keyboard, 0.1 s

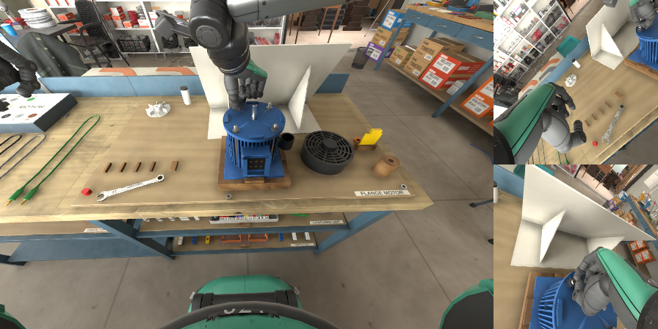R -16 235 370, -2 100 -1, 41 2 91, 0, tips 12 41 104, 20 50 106, 7 43 64, -9 41 57, -21 40 52. L -338 135 220, 0 100 0, -15 0 -99, 11, tips 18 -28 107, 17 -66 107, 6 -43 74, -10 -40 66, -21 -39 60. Base. Head -2 43. Camera 412, 0 78 63, 100 0 0

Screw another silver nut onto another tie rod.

R> e11 thumb 0 1 -1 L> x1
